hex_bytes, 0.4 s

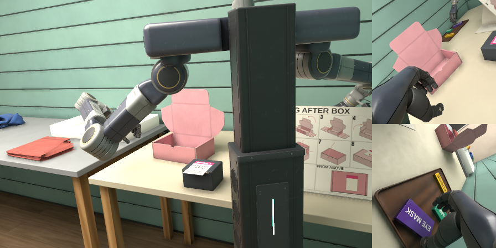R 643 460 1436, 4 95 30, -99 0 14, 75, tips 15 3 125, 21 92 126, 4 93 125, -13 92 122, -27 94 107. L -255 376 1286, 23 97 9, -78 24 -58, 35, tips 15 -22 124, 21 -72 125, 4 -72 125, -12 -72 121, -27 -74 109. Base. Camera 532, -2 25 97, 100 8 0

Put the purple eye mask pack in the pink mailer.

8AD808A3680580080E49C8028167FF7FF7EC8008007F3800800800800800800800800800800800800800A2B800800800800800800800800800800800800800800800800800800
